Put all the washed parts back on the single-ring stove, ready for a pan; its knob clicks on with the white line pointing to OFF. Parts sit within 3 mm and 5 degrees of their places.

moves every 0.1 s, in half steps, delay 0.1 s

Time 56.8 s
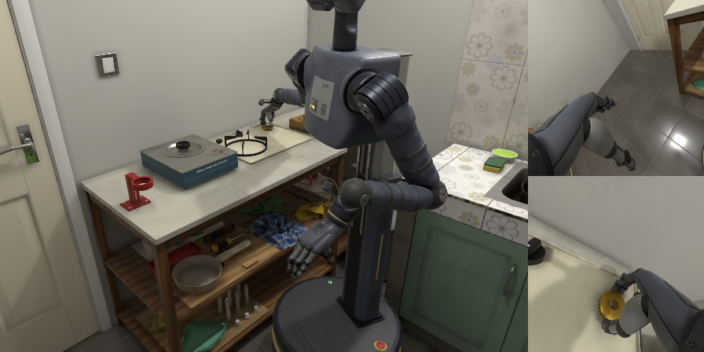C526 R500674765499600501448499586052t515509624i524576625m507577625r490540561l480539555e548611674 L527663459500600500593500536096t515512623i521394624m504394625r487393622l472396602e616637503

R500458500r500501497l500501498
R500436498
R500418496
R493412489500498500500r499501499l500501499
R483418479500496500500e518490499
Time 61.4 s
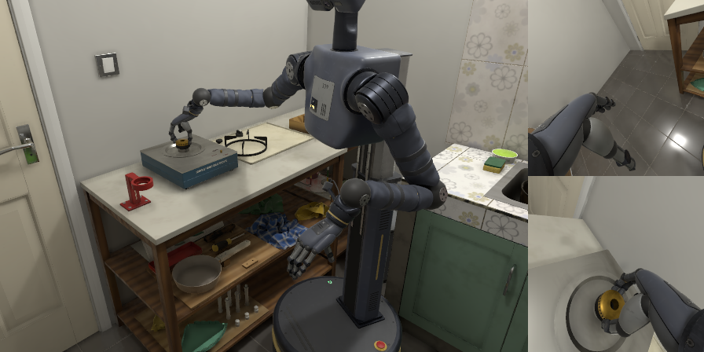C526 R408649650499600502406499533052t516510625i524577625m506577626r490543556l478542551e507610672 L527663459500600500593500536096t515512623i521394624m504394625r487393622l472396602e616637504

hold
Rt500508500i500496500m500496500
R502500500t500501500i500499500m500499500
Rt500499500i500501500m500501500
Rt500498500i500503500m500503500
Rt500497500i500504500m500504500
R500498500t500493500i500510500m500510500r500499502l500499501
R502480502500498500500i500510500m500510500r500497503l501497503
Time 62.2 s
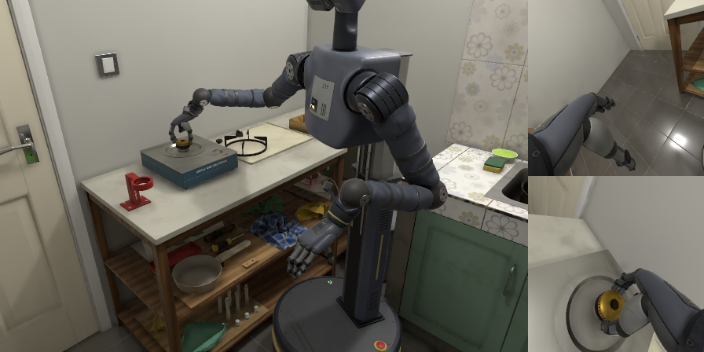C526 R408649650499600501406499533060t515506625i524581626m506581626r490543556l478542551e507610672 L527663459500600500593500536096t515512623i521394624m504394625r487393622l472396602e616637504

R505462512498496500500t500498500r500498506l500499504
R519464543498490500500r500499504l500499503
R535476574498484500500t500502500l500501504
R544488593498480500500r500500502l501499504
R546496599500478500500r500500502l501499504
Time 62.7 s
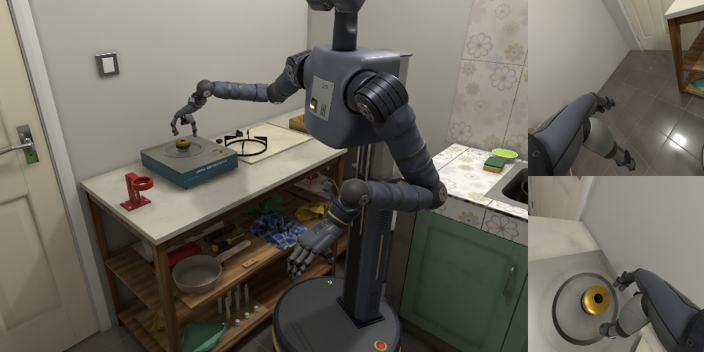C526 R413642659499600500403499526072t515502625i524590625m506590626r490540562l478540556e513606677 L527663459500600500593500536096t515512623i521394624m504394625r487393622l472396602e616637503

R546500599500478500500r500500502
R546502597500478500500r500500502l500500501
R544514595502480500500r500500502
R542530593502480500500
R540546589502480500500
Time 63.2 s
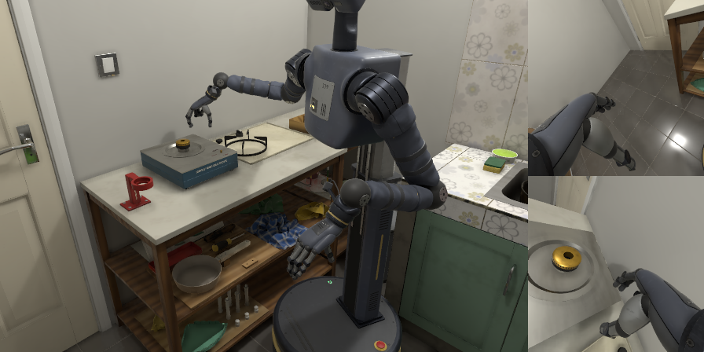C526 R425642686499600499400499506072t515503625i524590625m506590626r490540565l479539559e528606679 L527663459500600500593500536096t515512623i521394624m504394625r487393622l472396602e616637503

R539556585502480500500
R537560581502482498500
R535556574502484498500
R530546564500484500500
R523536552500488500500
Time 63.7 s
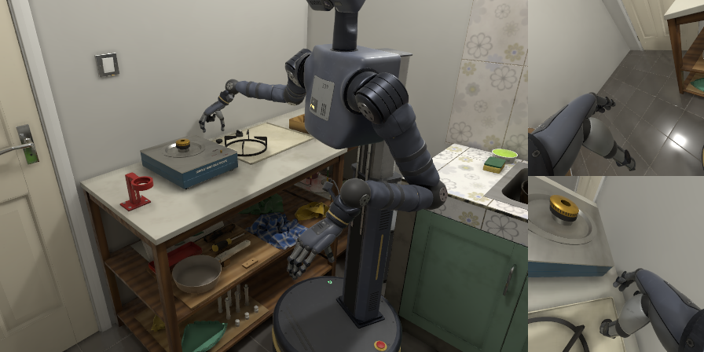C526 R437658710499600499401499487072t515503625i524590625m506590626r490540566l479539560e528608678 L527663459500600500593500536096t515512623i521394624m504394625r487393622l472396602e616637503

R516524535502492500500
R511514519502494500500
R505506508
hold
hold
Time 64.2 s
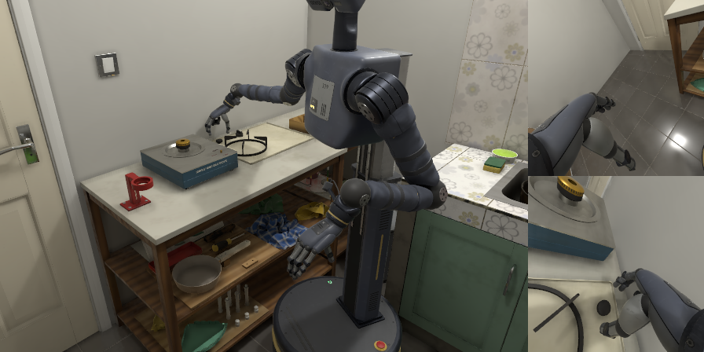C526 R440663717499600499402499481072t515503625i524590625m506590626r490540566l479539560e526608677 L527663459500600500593500536096t515512623i521394624m504394625r487393622l472396602e616637504

hold
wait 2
R500508500t500503500i500496500m500496500
R500516500t500504500
R500518500i500495500m500495499
R498518500t499504500i500495500m501495499
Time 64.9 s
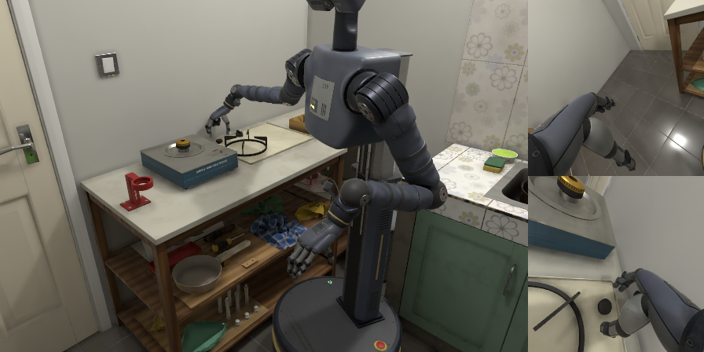C526 R440665717499600500402499481067t516505625i524587625m506587626r490540566l479539560e525609677 L527663459500600500593500536096t515512623i521394624m504394625r487393622l472396602e616637504

R500518500t499504500i500495500m501495500
R500516500t500504500i500495500m500495500
R500516500t500503500i500495500m500495500
R500516500t500504500i500495500m500495500
R500514500t500504500i500495500m500495500
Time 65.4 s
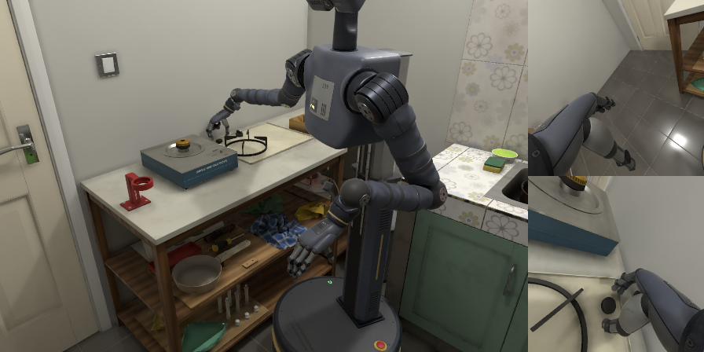C526 R440670717499600499402499481053t515511625i524579626m506579625r490540566l479539560e523610676 L527663459500600500593500536096t515512623i521394624m504394625r487393622l472396602e616637504

R500510500t500504500i500495500m500495500
R500510500t500504500i500495500m500495500
R500508500t500505500i500495500m500495500
Rt500505500i500494500m500495500
Rt500505500i500494500m500495500
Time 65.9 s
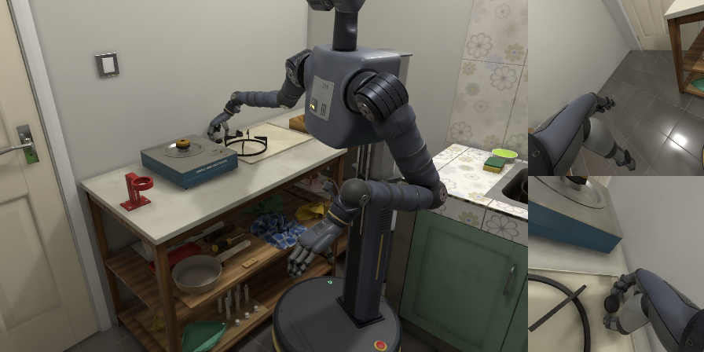C526 R440673717499600500402499481039t515517625i524571626m506571625r490540566l479539560e522611675 L527663459500600500593500536096t515512623i521394624m504394625r487393622l472396602e616637504

Rt500505500i500494500m500495500
Rt500505500i500494500m500495500
Rt500501500i500496500m500495500
Rt500505499i499498499m500499499
Rt501510498i499497499m500498499r500500498l500500498
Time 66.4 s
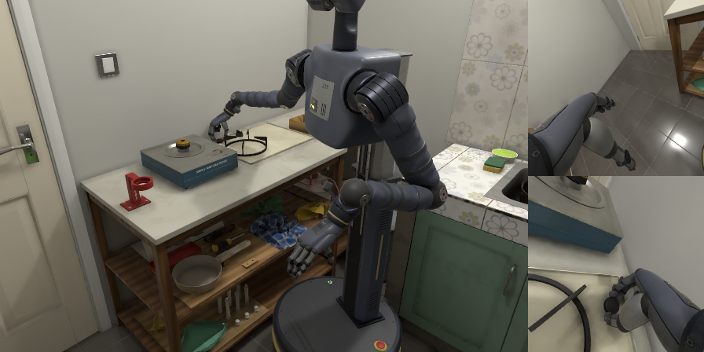C526 R440673717499600500402499481028t515520625i524564626m506565626r490540566l479539560e522611675 L527663459500600500593500536096t515512623i521394624m504394625r487393622l472396602e616637504

Rt501515497i499495498m500496498r500500497l501500497
Rt501513497r500500497
Rt501513497i499492498m499493498r500500497l501501497
Rr500500497
Rr500500497l500500498
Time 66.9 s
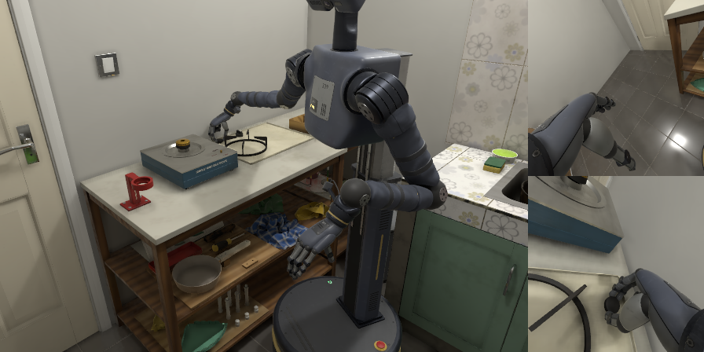C526 R440673717499600500402499481026t515523624i524564626m506565625r490540562l479540556e522611675 L527663459500600500593500536096t515512623i521394624m504394625r487393622l472396602e616637504

R500498500i499493498r500500497l500500498
R500482498
R500462498r500501498l500501498
R500438500
R500422500
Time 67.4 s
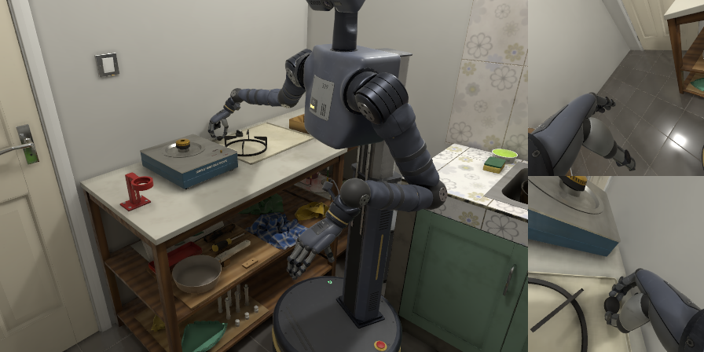C526 R440668717499600500402499481026t515523624i524564626m506565626r491541558l479540553e524610676 L527663459500600500593500536096t515512623i521394624m504394625r487393622l472396602e616637504

R500416500r499501499l500501499
R500416498
R495418490e513470517
R490422475500502500500r500501499
R479438453500504500500
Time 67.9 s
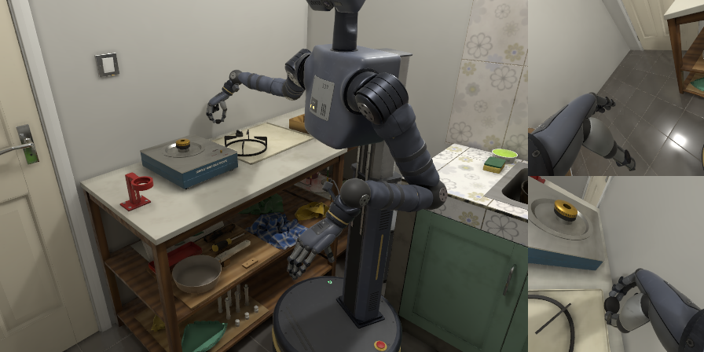C526 R439643715499600500402499481026t515523624i524564626m506565626r490542557l478542551e529602681 L527663459500600500593500536096t515512623i521394624m504394625r487393622l472396602e616637503

R468458432500506500500
R463480417500506498500
R460496411498506500500
R458502409498506500500
R460504409500506500500
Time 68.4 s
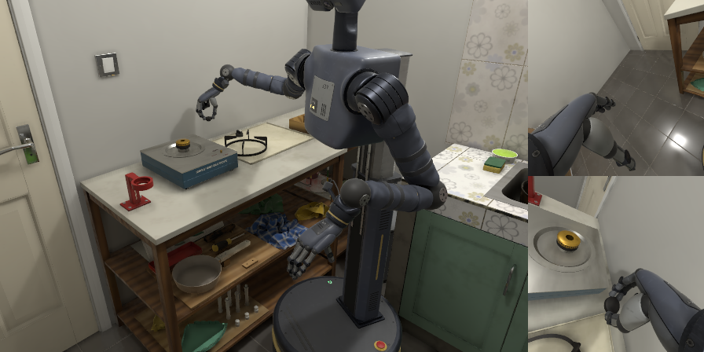C526 R430638695499600500401499487026t515523624i524564626m506565626r490542556l478542551e529602681 L527663459500600500593500536096t515512623i521394624m504394625r487393622l472396602e616637503

R460504407500508500500e482490503
R460502407500508502500
R460502409498506502500
R460504411498506500500
R462504413500506500500
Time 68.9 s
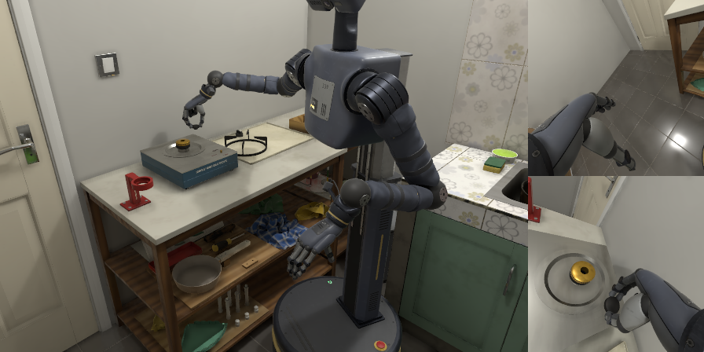C526 R419639670499600500400499493026t515523624i524564626m506565626r490542556l478542551e523600681 L527663459500600500593500536096t515512623i521394624m504394625r487393622l472396602e616637503

R463502419500506500500
R470502432498506500500
R477502448
R484500465500502502500
R491500479500502502500
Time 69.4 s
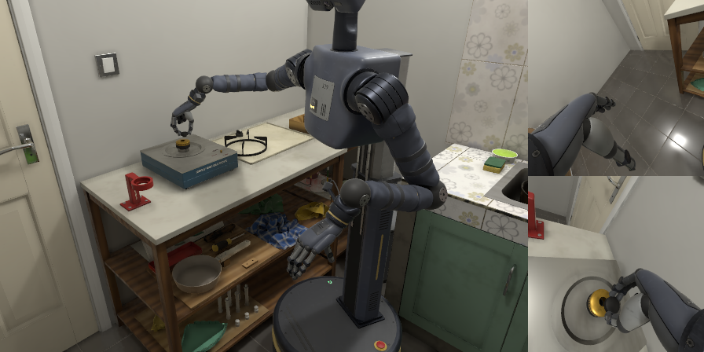C526 R410639651499600500400499498026t515523624i524564626m506565626r490542556l478542551e509593681 L527663459500600500593500536096t515512623i521394624m504394625r487393622l472396602e616637504

R497500490
hold
hold
hold
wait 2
R498512500e496496500
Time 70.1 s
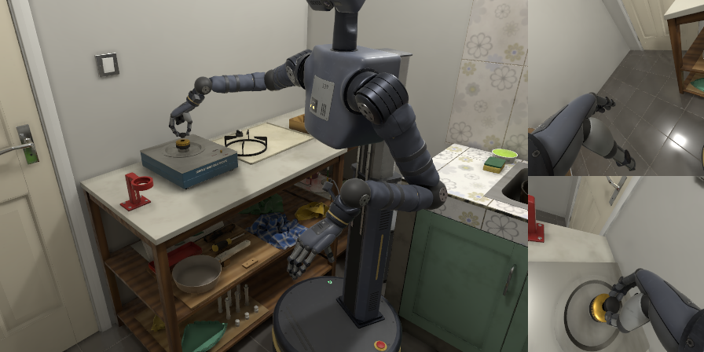C526 R409639650499600500400499498026t515523624i524564626m506565626r490542556l478542551e509593681 L527663459500600500593500536096t515512623i521394624m504394625r487393622l472396602e616637503

R496524500498500498500e494496500
R496524500e496502498
R498518500e498504498
hold
hold
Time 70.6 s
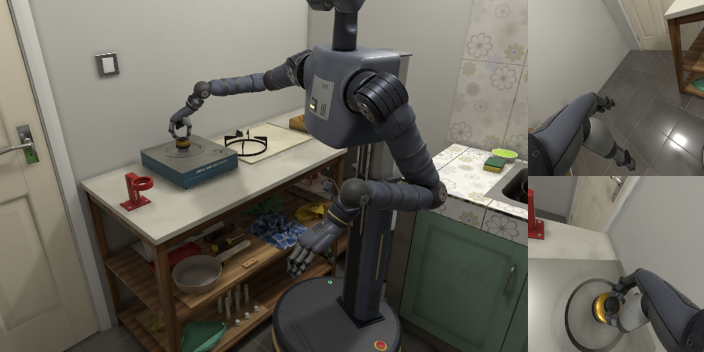C526 R408645650500600499400500498026t515523624i524564626m506565626r490542556l478542551e508593681 L527663459500600500593500536096t515512623i521394624m504394625r487393622l472396602e616637503

R500500498
hold
R500500500
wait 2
Rt500510498i499494498m500495498r500501500
R500502500t500503499i500498499m500498499r500501500
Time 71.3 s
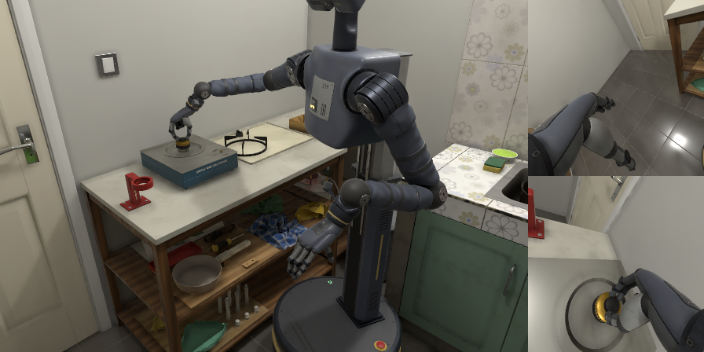C526 R408645650500600499400500498026t515523624i524564626m506565626r490542556l478542551e508593681 L527663459500600500593500536096t515512623i521394624m504394625r487393622l472396602e616637504

Rt500499500i500501500m500501500r500499500
Rt500498500i500503500m500503500r500499500
Rt500497500i500504500m500504500
R500498500500500502500t500496500i500504500m500505500
R504480502500500506500t501491500i500512500m500511500r500500503l500499501
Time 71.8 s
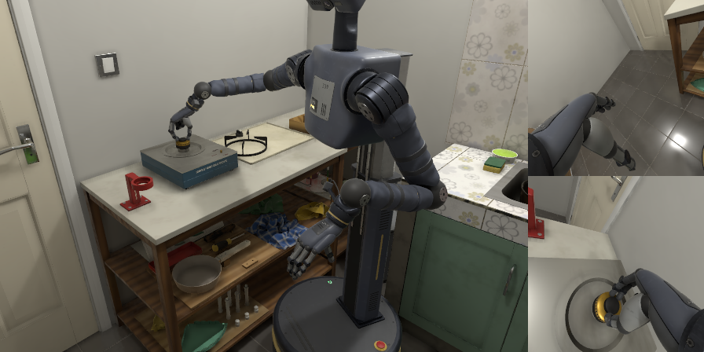C526 R408645650500600499400500498031t514520624i524566625m506567625r490542556l478542551e508593681 L527663459500600500593500536096t515512623i521394624m504394625r487393622l472396602e616637504

R514464505501500508500t501495500i500510500r500499504l500498505
R541466519501502508500t501500500r500499507l501498505
R568474535500504506500t500503500l500500502
R585486548500506502500m501500500r500499504l501499503
R591496554502506500500r500500502
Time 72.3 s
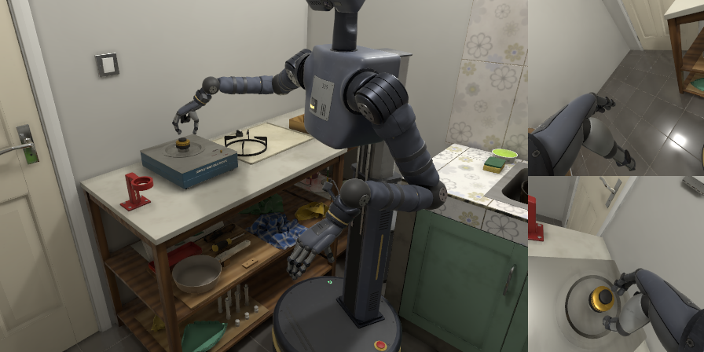C526 R416638654493600499400493500047t515515624i524578625m506578625r490541563l478539556e520599681 L527663459500600500593500536096t515512623i521394624m504394625r487393622l472396602e616637503

R593500554r500500502
R593502550500504498500l500500501
R591510548500506498500e598514480
R589520550500504500500l500501501e594512472
R587530550500504500500e587532454
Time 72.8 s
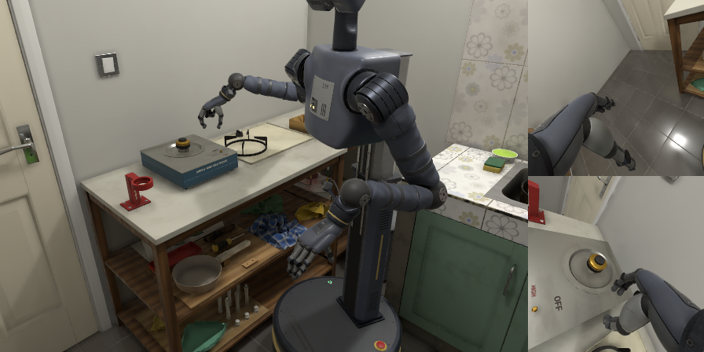C526 R442638668493600500400493505046t515516624i524578625m507578625r490540566l479539559e547607677 L527663459500600500593500536096t515512623i521394624m504394625r487393622l472396602e616637503

R583540546500504498500e580534447
R579542543500504498500e568532444
R573540543500504500500e558530444
R564534536500504500500e547518457
R550526527e536502472
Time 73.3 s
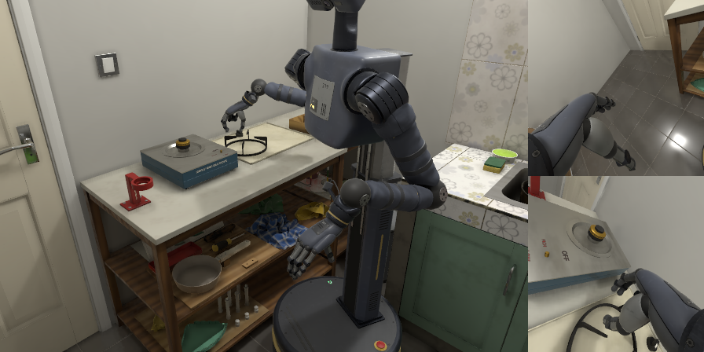C526 R466649682493600501401493509046t515516624i524578625m507578625r490540566l479539559e570616660 L527663459500600500593500536096t515512623i521394624m504394625r487393622l472396602e616637504

R533518518500502498500
R519512511
R510506505
hold
R500498500
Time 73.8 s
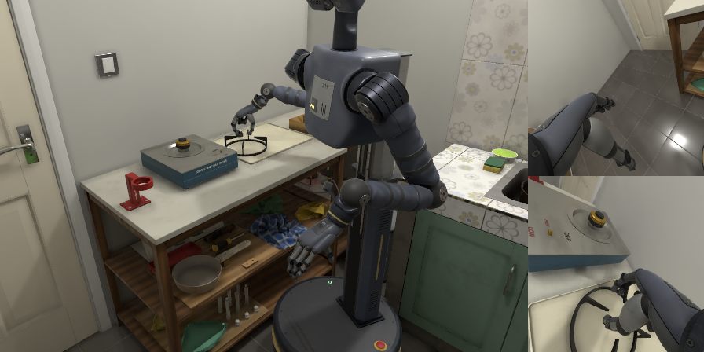C526 R473653685494600501401494510046t515516624i524578625m507578625r490540566l479539559e574616658 L527663459500600500593500536096t515512623i521394624m504394625r487393622l472396602e616637504

hold
hold
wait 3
R498502500
hold
hold
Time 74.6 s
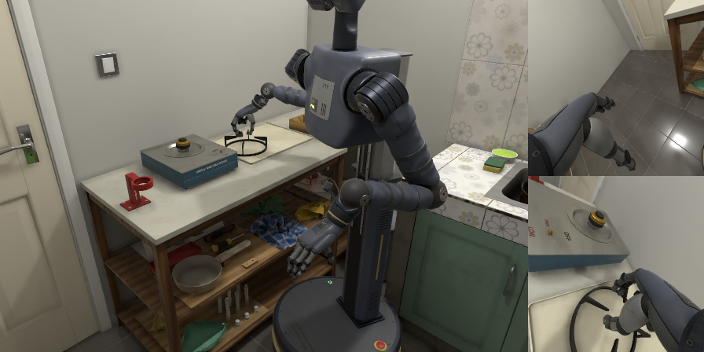C526 R473653685494600501401494510046t515516624i524578625m507578625r490540566l479539559e574616658 L527663459500600500593500536096t515512623i521394624m504394625r487393622l472396602e616637504

hold
R500506500t500505500i499495500m500495500
R500514500
R502516500t500505500i500495500m500495500
R502516500t500504500i500495500m500495500
R500516500t500504500i500495500m500495500
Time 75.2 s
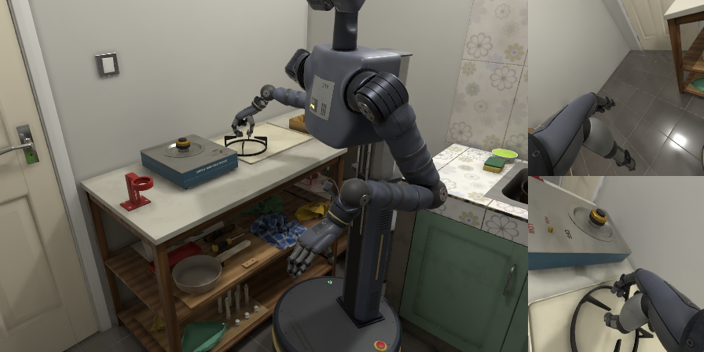C526 R473655685494600501401494510035t515522624i524572625m507572625r490540566l479539559e574617657 L527663459500600500593500536096t515512623i521394624m504394625r487393622l472396602e616637504

R500516500t500504500i500495500m500495500
R500514500t500504500i500495500m500495500
R500514498t500504500i500495500m500495500
R500514500t499504500i500495500m500495500
R500512500t499505500i500495500m500495500
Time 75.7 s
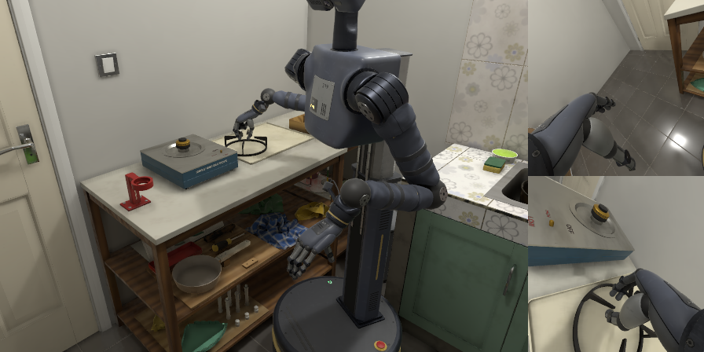C526 R473660685494600501401494510021t516528624i524564626m507564625r490540566l479539559e574618656 L527663459500600500593500536096t515512623i521394624m504394625r487393622l472396602e616637504

R500510500t500505500i500494500m500495500
R500508500t500505500i500494500m500495500
R500508500t500505500i500494500m500495500
R500506500t500505500i500494500m500495500
Rt500505500i500494500m500494500
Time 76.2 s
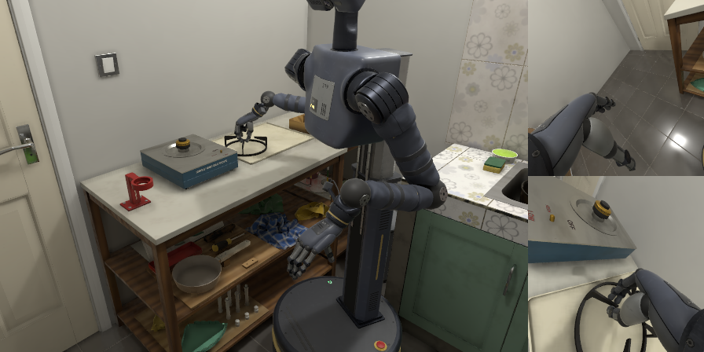C526 R473662685494600501401494510005t515535625i524555626m507556626r490540566l479539559e573619655 L527663459500600500593500536096t515512623i521394624m504394625r487393622l472396602e616637504

Rt500505500i500499499
Rt501510496i498493497m499495497
Rt504531485i495484492m498487491r500500498l500500498
R500502500t508546469i494477486m497479485r500500497
Rt510550464i495475484m498478484l501500497
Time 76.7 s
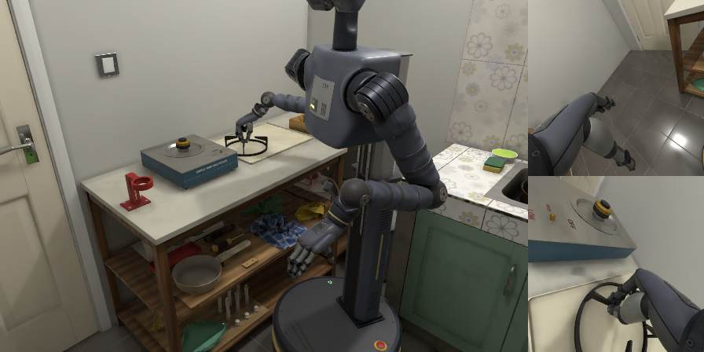C526 R473662685494600501401494510000t514537624i521550626m505551625r490540566l479539559e573619655 L527663459500600500593500536096t515512623i521394624m504394625r487393622l472396602e616637504

Rt510550464i496472483m499477484r500500497
Rt509549465i493472484r500500497l501501498
Ri492473484m497476484r500500497l500500498
hold
Rr500500497l500500498
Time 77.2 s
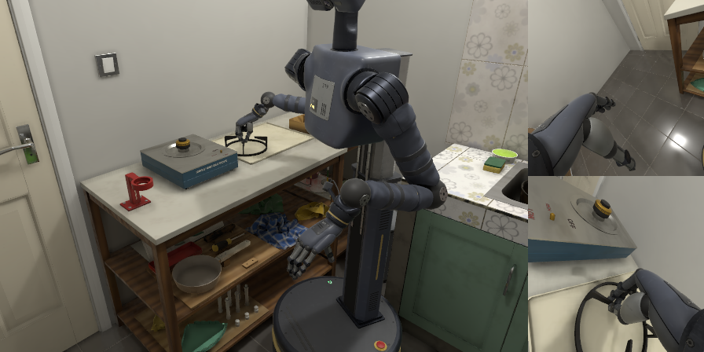C526 R473663685494600501401494510000t515539624i524551626m507552625r490540560l479540554e573619655 L527663459500600500593500536096t515512623i521394624m504394625r487393622l472396602e616637504

hold
R500498500r500501498l500501498
R500490498504500500500
R500480498510500501500
R500476496514500499500r499501499l500501499
R500472496514502499500
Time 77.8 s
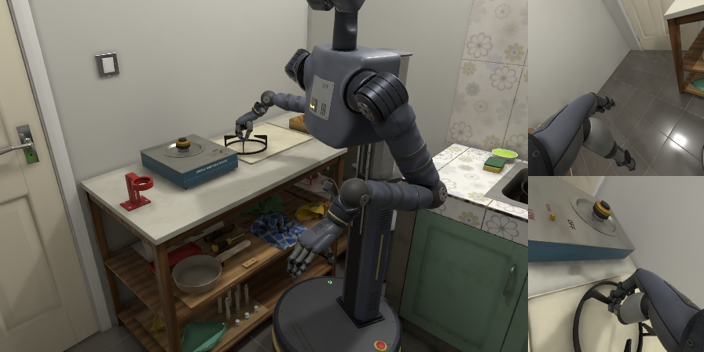C526 R473660685494600506401493510000t515539624i524551625m507552625r491541558l479541552e574619655 L527663459500600500593500536096t515512623i521394624m504394625r487393622l472396602e616637504

R500460498512500499500
R500442500i492474485m497475482r500501499
R500424500e487504509
R500414500e481506511
R500410498
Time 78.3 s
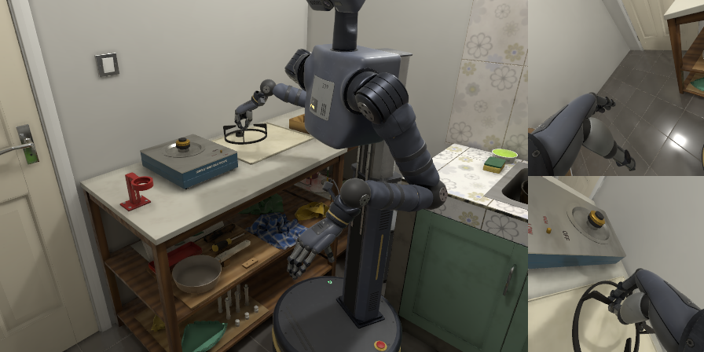C526 R473645685494599512401493510000t515539624i524551626m506552625r490542556l478542551e574618656 L527663459500600500593500536096t515512623i521394624m504394625r487393622l472396602e616637504

R496412496502502498500e476488528
R479424489502512500500e450510525
R457440481500524500500e434510530
R442466474500532498500e428502535
R434490470502536498500e426500533
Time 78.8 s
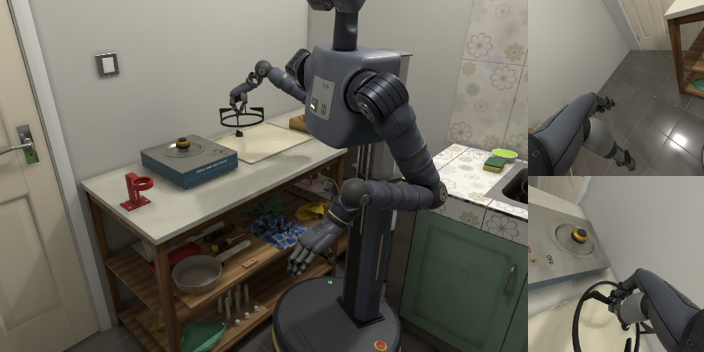C526 R467626682496599513403493522000t515539624i524551626m506552625r490542556l478542551e563618663 L527663459500600500593500536096t515512623i521394624m504394625r487393622l472396602e616637504

R432498467502536500500e420498531
R432496467500536500500e417482539
R432498467500538500500e413474538
R432500467502538500500e406474530
R432498467502536500500e398472521
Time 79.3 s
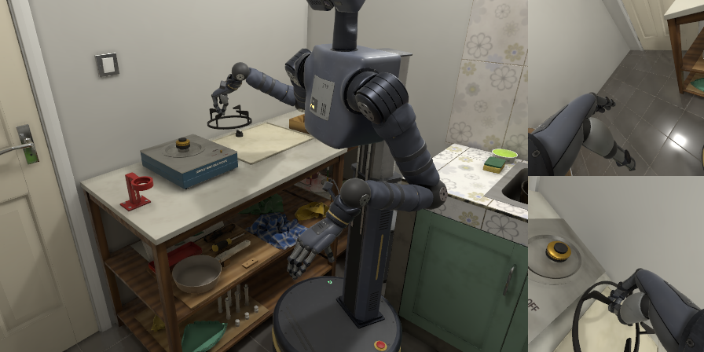C526 R448626674501599513416494554000t515539624i524551626m506552625r490542556l478542551e541615673 L527663459500600500593500536096t515512623i521394624m504394625r487393622l472396602e616637504

R434496468500536500500e397468517
R434496468500538500500e395460513
R434498468500538500500
R434498468500536500500
R436498468500534500500e403452488
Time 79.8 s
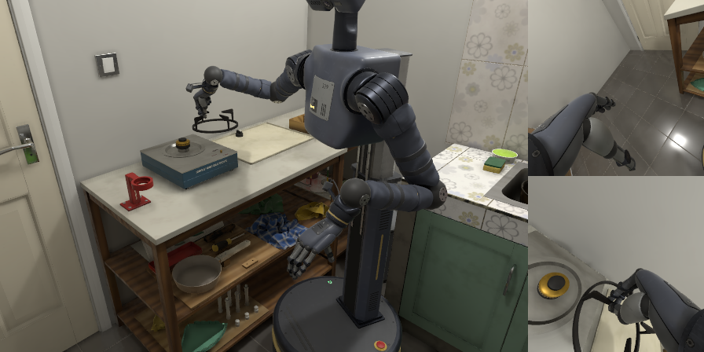C526 R430626665506599512440494580000t515539624i524551626m506552625r490542556l478542551e512605677 L527663459500600500593500536096t515512623i521394624m504394625r487393622l472396602e616637504

R442498472500532500500e411460478
R444498474500532500500e418478467
R446500472500530500500e424474465
R448502473500526500500e430458469
R450504475500526500500e434454468
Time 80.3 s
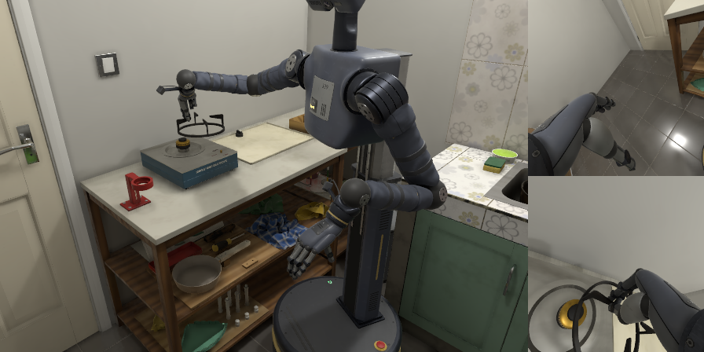C526 R414626658509599510467493594000t515539624i524551626m506552625r490542556l478542551e488596670 L527663459500600500593500536096t515512623i521394624m504394625r487393622l472396602e616637504

R448514475500530500500e433470453
R442524472500532500500e434488438
R446528472500528500500e442502432
R455528477500522500500
R471524484502516500500t509548466m497474481r500501499
